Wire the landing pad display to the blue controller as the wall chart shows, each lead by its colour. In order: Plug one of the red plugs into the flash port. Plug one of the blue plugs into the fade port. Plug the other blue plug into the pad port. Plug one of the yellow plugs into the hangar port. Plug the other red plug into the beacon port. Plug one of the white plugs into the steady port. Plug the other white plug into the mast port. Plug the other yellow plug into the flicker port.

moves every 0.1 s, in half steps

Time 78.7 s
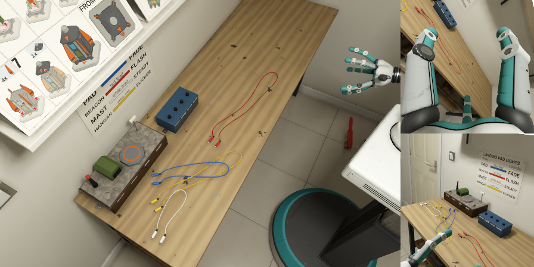C557 R640720458412528539540498592158t500410647i585472647m553573647r447573647l415472647e685603414

hold
B501504502
B504513507
B507526515
B510538522
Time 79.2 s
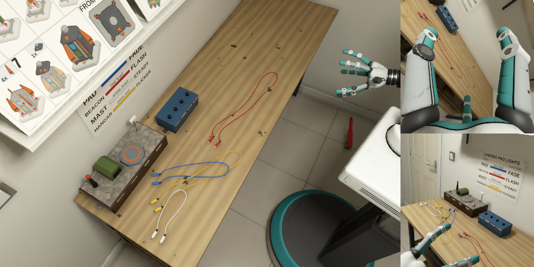C557 R634720455411528536537498593158t500410647i585472647m553573647r447573647l415472647e678603411

B513549527
B515556530
B515560533
R502500500 B515560534
B515558533
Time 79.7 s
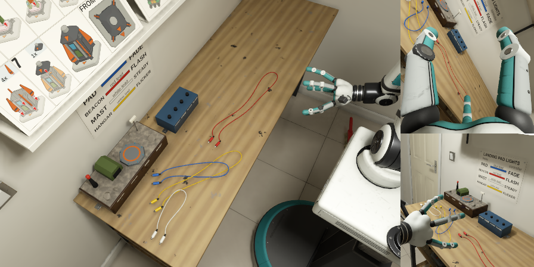C557 R592720430407528525525498597158t500410647i585472647m553573647r447573647l415472647e647603395

B514552530
B511544525
B509534519
B506522513
B503509506
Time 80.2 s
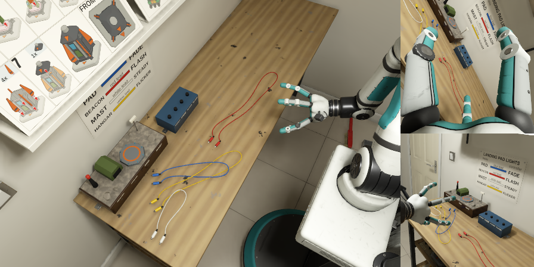C557 R570720413406528518518498598158t500410647i585472647m553573647r447573647l415472647e625603380

hold
hold
hold
hold
R497498497
